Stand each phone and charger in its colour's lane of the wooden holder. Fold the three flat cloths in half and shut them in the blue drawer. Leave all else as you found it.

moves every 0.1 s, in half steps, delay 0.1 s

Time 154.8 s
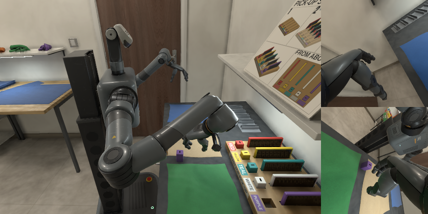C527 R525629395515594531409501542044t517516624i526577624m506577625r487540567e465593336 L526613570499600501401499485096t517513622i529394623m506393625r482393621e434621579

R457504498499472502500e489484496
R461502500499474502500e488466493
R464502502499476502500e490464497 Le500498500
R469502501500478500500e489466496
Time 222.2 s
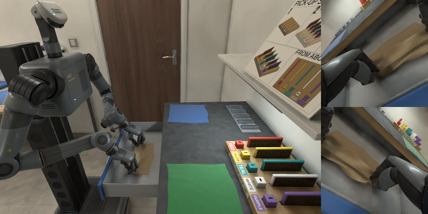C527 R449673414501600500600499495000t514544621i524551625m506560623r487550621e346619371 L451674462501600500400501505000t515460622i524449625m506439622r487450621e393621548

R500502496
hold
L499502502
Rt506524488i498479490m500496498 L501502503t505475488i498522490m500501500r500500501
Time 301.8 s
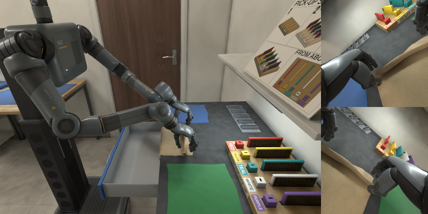C527 R518639411500600500600500495035t517521624i526572625m506572625r485572621e409587380 L520639460500600500400500505035t517479624i526428624m506428624r485428621e431578522

L511518502
L509520501
L505520499
L503516499
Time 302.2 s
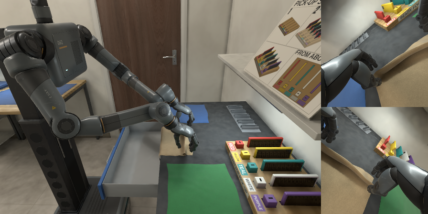C527 R518639411500600500600500495035t517521624i526572625m506572625r485572621e409587380 L523643460500600500400500505035t517479624i526428624m506428624r485428621e431578519

hold
L500502500
hold
hold
L500500500t500496500i500502500m500503500r500503500
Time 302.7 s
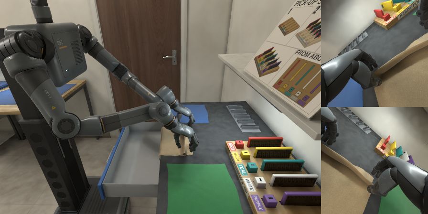C527 R518639411500600500600500495035t517521624i526572625m506572625r485572621e409587380 L523645460500600500400500505035t517479624i526428624m506428624r485428621e431578519

Lt500494500i500504500m500505500r501506500
hold
Lt500495500i500504500m500505500r501506500
Lt500496500i500504500m500505500r501506500
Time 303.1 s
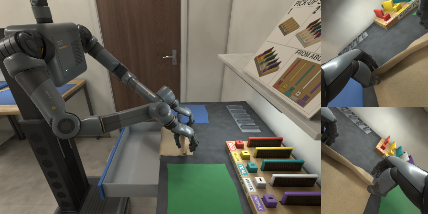C527 R518639411500600500600500495035t517521624i526572625m506572625r485572621e409587380 L523645460500600500400500505024t517473624i525432624m506433624r486434621e431578518

Lt500496500i500504500m500505500r501506500
Lt500496500i500504500m500505500r501506500
Lt500495500i500504500m500505500r501506500
Lt500495500i500504500m500505500r501506500
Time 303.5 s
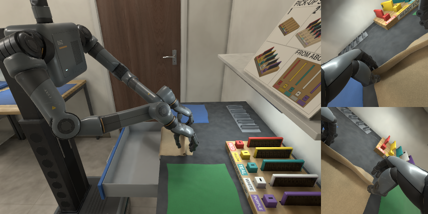C527 R518639411500600500600500495035t517521624i526572625m506572625r485572621e409587380 L523645460500600500400500505015t517469624i525436624m506438625r486440621e431578518

Lt500495500i500504500m500505500r501506499
Lt500495500i500504500m500505500r501506499
Lt500495500i500505500m500505500r501506500
Lt500495500i500505500m500505500
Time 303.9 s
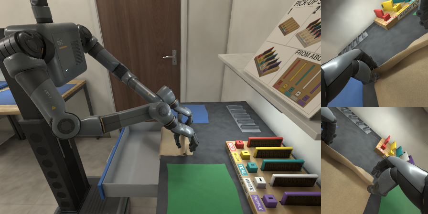C527 R518639411500600500600500495035t517521624i526572625m506572625r485572621e409587380 L523645460500600500400500505003t517463624i525441625m506445625r487449621e431578518

Lt500495500i500505500m500505500r500504500
Lt500493500i499505500m500506500
Lt500492499i499506500m500507499
Lt500496498i499507499
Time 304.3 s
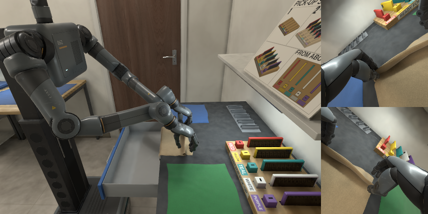C527 R518639411500600500600500495035t517521624i526572625m506572625r485572621e409587380 L523645460500600500400500505000t517462626i524444626m506447627r487452621e431578518

Lt500495498i499508498m500505497
Lt502479494i499510496m500508496
Lt504465487i499515493m500511494
Lt505457480i498520489m500514492
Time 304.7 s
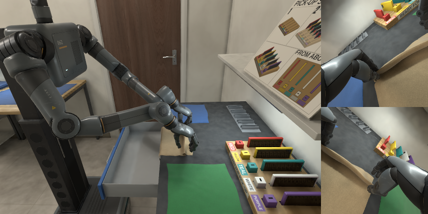C527 R518639411500600500600500495035t517521624i526572625m506572625r485572621e409587380 L523645460500600500400500505000t517462625i524446626m506447627r487453621e431578519

hold
Li498522489
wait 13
L497494501
L497486501
L497482501
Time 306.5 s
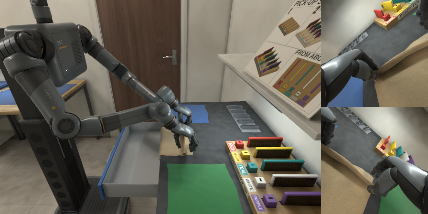C527 R518639411500600500600500495035t517521624i526572625m506572625r485572621e409587380 L523644460500600500400500505000t517461625i524446625m506446627r487453621e431578519

L493482500
L488490500
L486496501
L483504502
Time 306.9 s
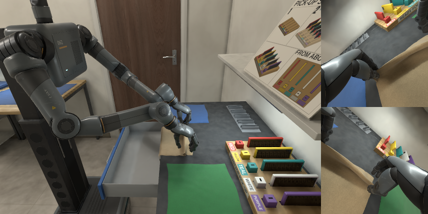C527 R518639411500600500600500495035t517521624i526572625m506572625r485572621e409587380 L521641460500600500400500505000t517461625i524446625m506446627r487453621e430579521

L483508502
L483508502e494504510
L483508502e494502510
L483508502
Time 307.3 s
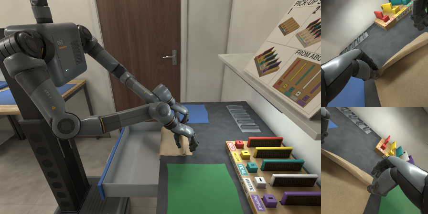C527 R518639411500600500600500495035t517521624i526572625m506572625r485572621e409587380 L517643460500600500400500505000t517461625i524446625m506446627r487453621e428580524

L482508499
L481506501
L481506501
L483504502
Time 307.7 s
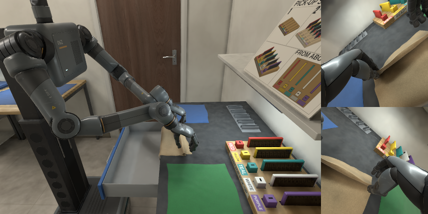C527 R518639411500600500600500495035t517521624i526572625m506572625r485572621e409587380 L513644460500600500400500505000t517461625i524446625m506446627r487453621e426581525

L485504503
L490504501
hold
hold
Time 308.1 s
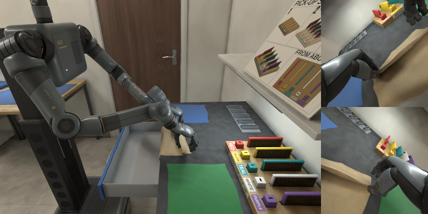C527 R518639411500600500600500495035t517521624i526572625m506572625r485572621e409587380 L511645460500600500400500505000t517461625i524446625m506446627r487453621e424582526

Lt505461481i498521490
Lt503473488i499512494m500508494r499494501
Lt501498497i501495499m500493498r499487501
Lt500515499i501485501m500484498r498478501
L500500500501500498500t500521499i502482500r498483500
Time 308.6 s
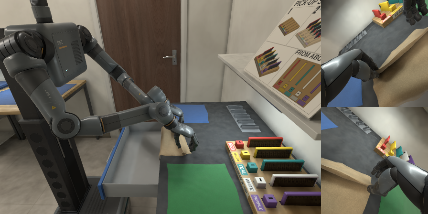C527 R518639411500600500600500495035t517521624i526572625m506572625r485572621e409587380 L511645461500600500400500505004t517461623i525441625m506440625r486441622e424582526

Li502484499m500486499r499491499
L500500500500500500500t500510500i501493499m500494500r499494499
Lt500502500i500498500
L500498500
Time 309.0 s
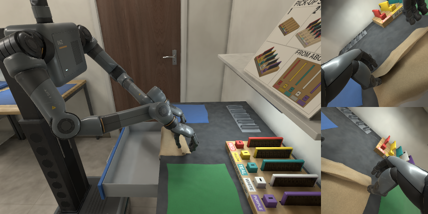C527 R518639411500600500600500495035t517521624i526572625m506572625r485572621e409587380 L511645461500600500400500505036t517480624i526427625m506427625r485429621e424582526

Li500501500
hold
L500500500
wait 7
L500494500
L500486500
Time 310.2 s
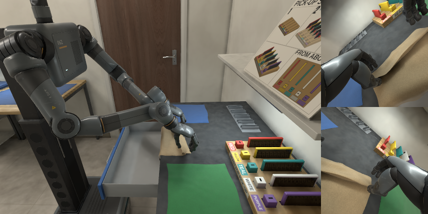C527 R518639411500600500600500495035t517521624i526572625m506572625r485572621e409587380 L511644460500600500400500505035t517479624i526428625m506427625r485428621e424582526

L500482500
L500482500
L500484500
L498484499
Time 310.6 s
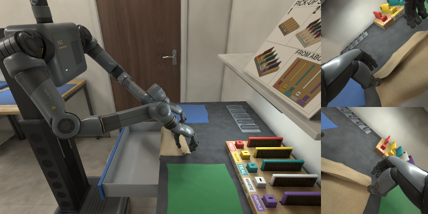C527 R518639411500600500600500495035t517521624i526572625m506572625r485572621e409587380 L511641461500600500400500505035t517479624i526428625m506427625r485428621e425582527

L498484499
L499486502
L500490500
hold
